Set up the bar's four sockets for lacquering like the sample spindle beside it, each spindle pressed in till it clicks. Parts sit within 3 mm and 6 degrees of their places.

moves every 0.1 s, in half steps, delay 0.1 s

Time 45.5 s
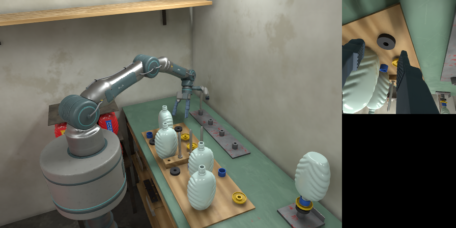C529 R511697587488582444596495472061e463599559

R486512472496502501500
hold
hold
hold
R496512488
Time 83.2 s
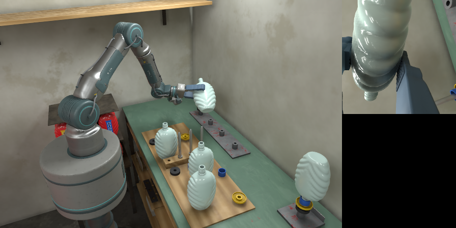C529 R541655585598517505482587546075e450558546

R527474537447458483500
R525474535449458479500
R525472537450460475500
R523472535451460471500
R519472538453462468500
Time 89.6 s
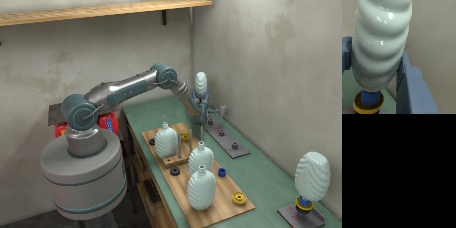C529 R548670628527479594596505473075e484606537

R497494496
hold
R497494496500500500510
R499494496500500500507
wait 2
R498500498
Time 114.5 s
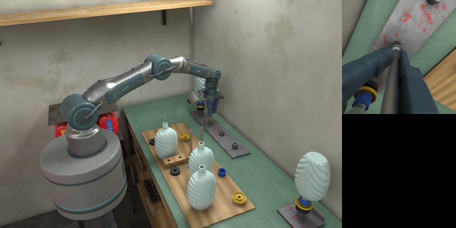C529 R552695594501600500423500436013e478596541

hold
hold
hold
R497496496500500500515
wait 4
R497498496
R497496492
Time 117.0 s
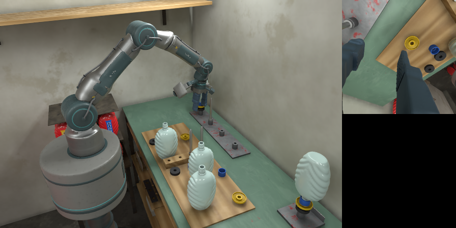C529 R521670564484599506432493427062e462550520

R395508456515484508500
R395520458513484508500
R398528462511484507500
R400538466509486507500
R404546467507486509500
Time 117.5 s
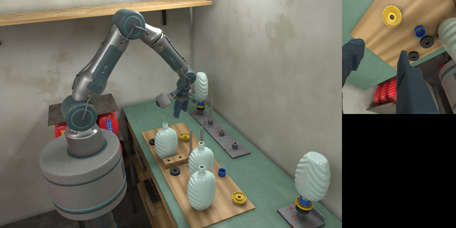C529 R492676553476596515444499417062e453540514

R407556471505488509500
R411564474501488510500
R416568478499490510500
R425568482498492512500
R439560486497494510500
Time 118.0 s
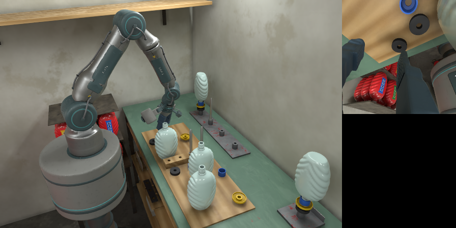C529 R472691548467593515452497413062e458545518

R456546492497496507500
R477526495
R490508497498500502500
hold
hold
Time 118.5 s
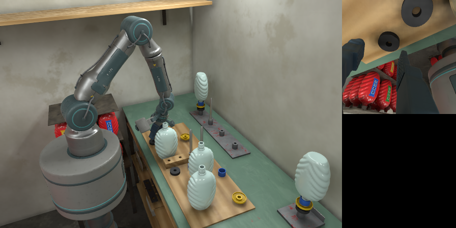C529 R464699547462592512454493412062e461550522

hold
hold
hold
R500500500
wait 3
R488512502
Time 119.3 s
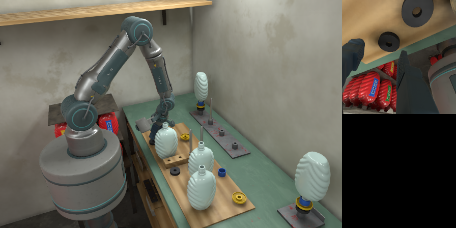C529 R464700547462592512454493412062e461550522

R479528505
R477538505
R480540503
R484534502
R486526502502498500460
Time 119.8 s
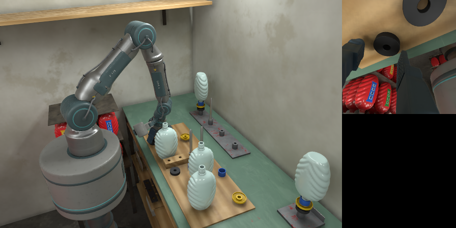C529 R460709549462592512454493412062e465557527

R492512503502498498460
R498502502500500498460
hold
R500498500500500500460
R500498498500500500490
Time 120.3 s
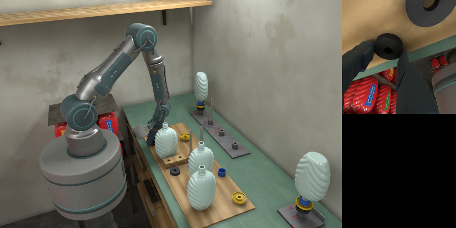C529 R459711550463592512454493411045e465558529

R500498498500500500490
R500498498500500500490
hold
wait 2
R498478498
R500456498
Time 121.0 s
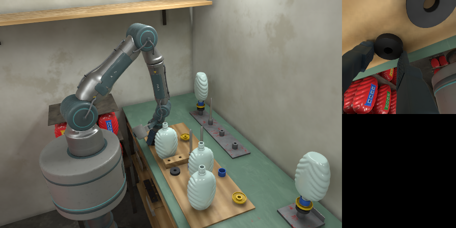C529 R459710550463592512454493411045e464557528

R507434505502502500500
R518424516504506499500
R537416531506510499500
R553416543506514499500
R564418552506516499500
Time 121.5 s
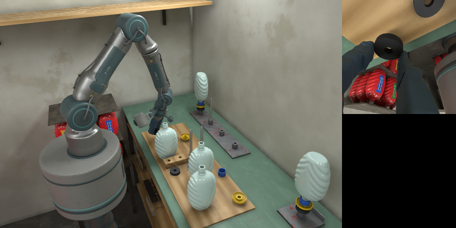C529 R468689557465592518447496415045e455545521

R568422553506518499500
R570426553506518501500
R572428552505520503500
R576432552505520503500
R580434551503520504500
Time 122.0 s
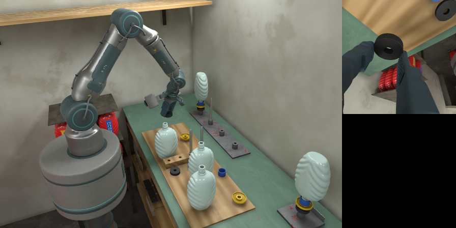C529 R485672569467591525435498424045e453542518

R582438551501520504500
R584440549499520504500
R586446548498518502500
R589450546498518502500
R593458545498518502500
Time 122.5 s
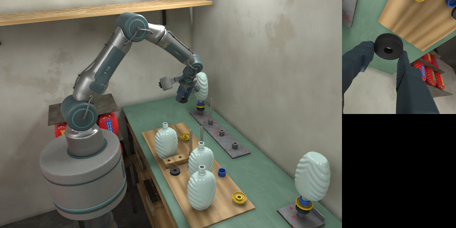C529 R511656583469591529422493438045e459548520

R598466547498518500500
R602476546498518498500
R600484546497516496500
R595496545499514496500
R585506542501510496500
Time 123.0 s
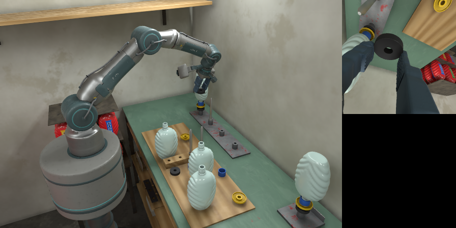C529 R534652593473592530414492449045e472565527

R563512531501506496500
R539512519
R515506506
R502502500
hold
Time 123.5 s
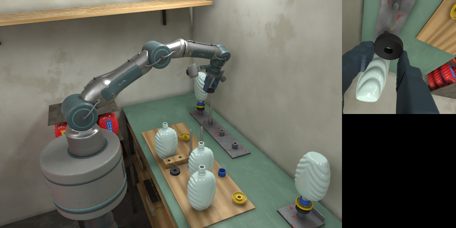C529 R544655598476592531413493451045e478578530

hold
R505512491
R510526484498500500500
R510540486
R503544492
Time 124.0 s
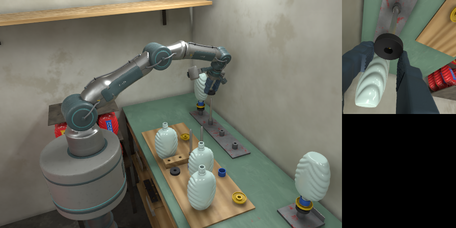C529 R546660596476592530413493451045e480581530

R497546496
R495544497502502500500
R498548498508502503500
R500554498515500506500
R500562498520500511500
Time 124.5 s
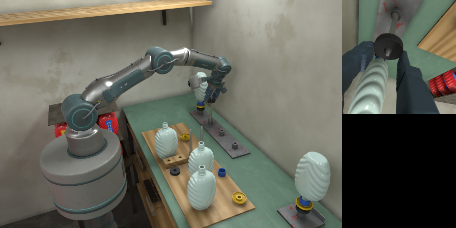C529 R545675596473589536413493451045e483586529

R502568498524502513500
R502574498522502511500
R502574498515500508500
R502566498507500503500
R502554498
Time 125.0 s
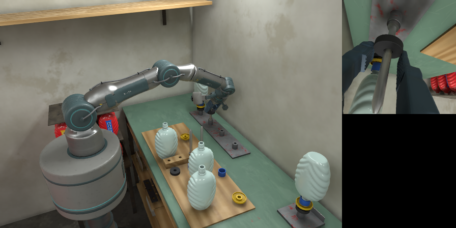C529 R545693596465581547414492450045e488602527

R502536498
R502526498
R502514498
hold
hold
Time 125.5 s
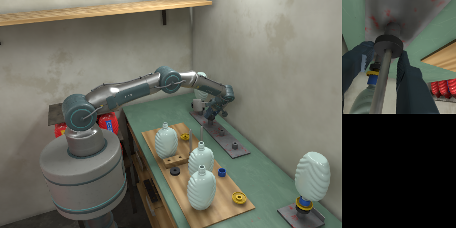C529 R545699596466581547414493450045e489606527

R498498498500500500500
hold
hold
hold
R498496498
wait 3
R498496498500500500517
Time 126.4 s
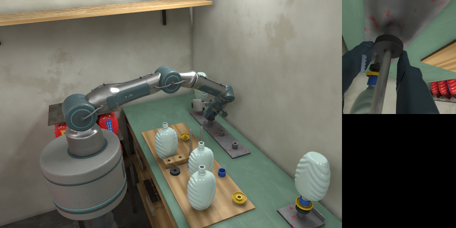C529 R545699596466581547414492450045e489606527

hold
hold
hold
hold
R497496496
R499492496502500498500
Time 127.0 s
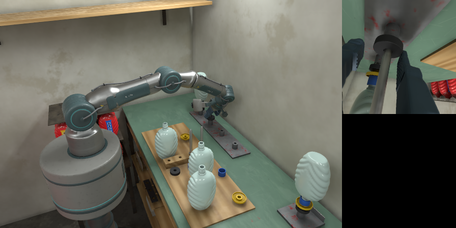C529 R545699596465581547414492450062e489606527

R501486492
R502480488
R509468480
R514454472
R513442464500502502500
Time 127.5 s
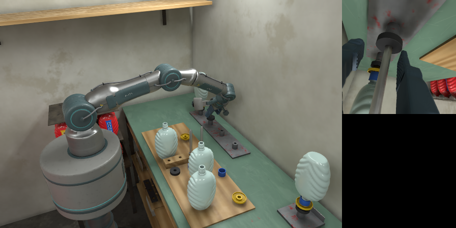C529 R548692592466581548414493450062e489602525

R502438457499502504500
R483440452499504506500
R462442449499508506504
R444450449499510506500
R432462451499512504508
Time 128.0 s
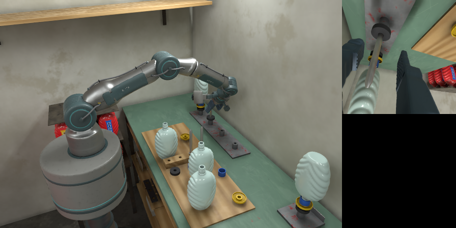C529 R542679581466580549411489455064e486581518

R426480452498516500500
R423494452495518495500
R420512449493518491500
R419528443490518487500
R423544440486518488500
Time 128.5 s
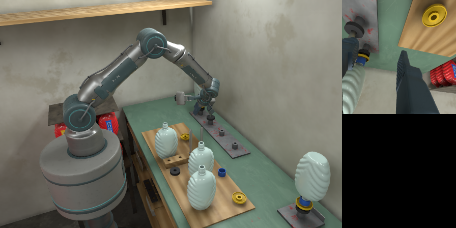C529 R520681567481584551404495472070e473557511

R427554440484516488500
R434562447484512490500
R441566454485508492500
R453560468487504496500
R465546483493502497500
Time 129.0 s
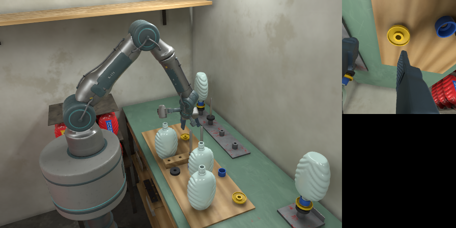C529 R507695557491590543402499481070e469553511

R481526493
R489510495498500500500
hold
hold
R498500500
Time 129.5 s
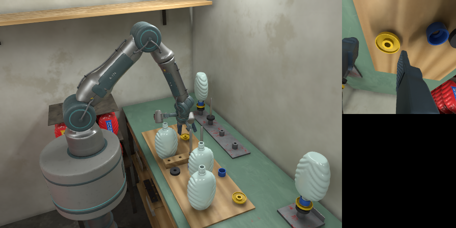C529 R504699556492591541402500481070e470554512

R495514507
R492530515
R491540521500500498500
R493542521
R494534515
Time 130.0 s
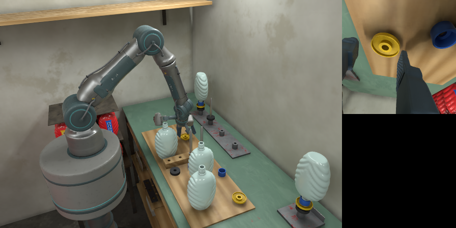C529 R503707560492591541402500481070e473560517

R495524511500500500460
R499512506502500500460
R502504502502500500460
R502498498500500500460
R500496498500500500490
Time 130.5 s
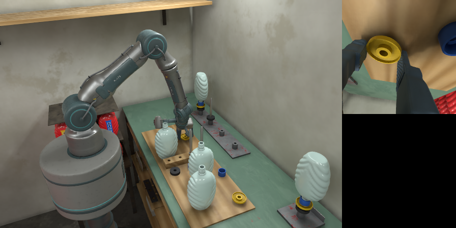C529 R503711561492591542402500481057e475564519

R498496500500500500490
R498498500500500500490
hold
R498498498
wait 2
R498476498
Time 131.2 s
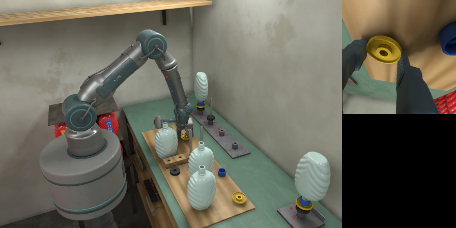C529 R503711562492591542402500481057e475564519

R500454500
R505426507504498497500
R511410521506496497500
R519398534510494499500
R527396545512492498500
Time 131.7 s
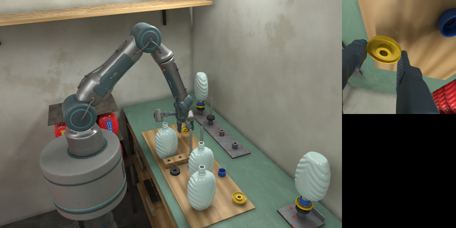C529 R506692565492589544402502479057e467552515

R531398550514490498500
R532398554514486498500
R534398554510484501500
R538400553507482503500
R546406550503482504500
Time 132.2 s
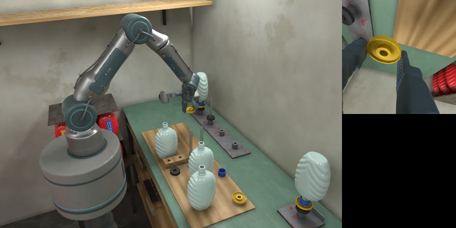C529 R514669577487585550405504469057e461546514

R555416547498482502500
R571434542492484501500
R582456539488486500500
R589482540488492498500
R587502540489496495500
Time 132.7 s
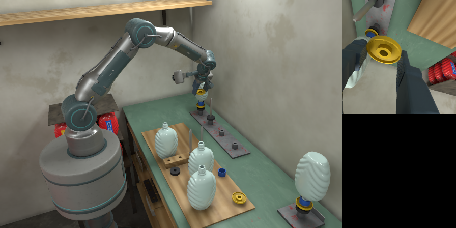C529 R534652589479589540411499455057e469558521

R566516535495498495500
R544518526
R520510513
R505502503500500498500
hold
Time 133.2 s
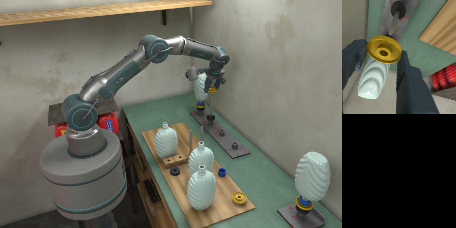C529 R545655595480590538411500454057e476571526

hold
hold
hold
hold
R499498496
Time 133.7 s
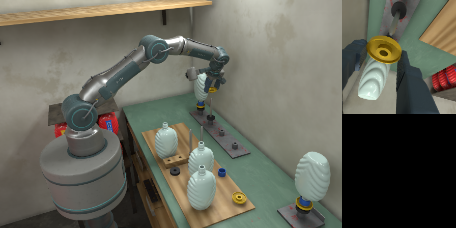C529 R545655595481591537411500454057e476571526

hold
R497498496
hold
hold
R498516498502500500500
